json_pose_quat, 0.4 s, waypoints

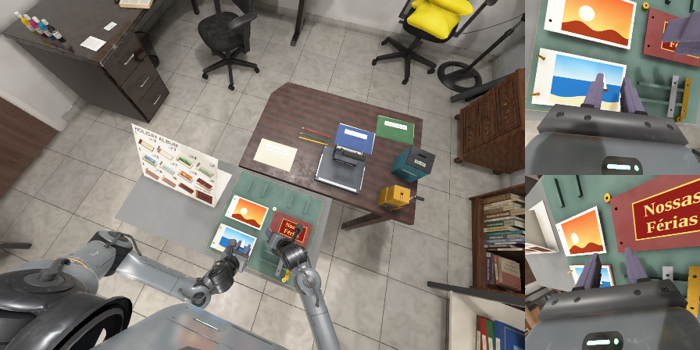R 296 3 96, 30 41 -86, -2 -90 -44, 44. L 205 103 80, 56 -8 -83, -2 -100 8, 32. Base. Camera 212 20 979, 34 13 -93, 35 -94 0
{"right": {"position": [0.296, 0.003, 0.096], "rotation": [0.221, -0.963, 0.044, -0.147], "gripper": 0.044}, "left": {"position": [0.205, 0.103, 0.080], "rotation": [0.040, 0.956, 0.000, 0.291], "gripper": 0.032}, "base": [0.000, 0.000, 0.000]}

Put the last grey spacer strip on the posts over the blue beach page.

{"right": {"position": [0.357, -0.039, 0.101], "rotation": [0.220, -0.967, 0.038, -0.121]}, "left": {"position": [0.202, -0.022, 0.071], "rotation": [0.014, 0.955, -0.008, 0.297]}}
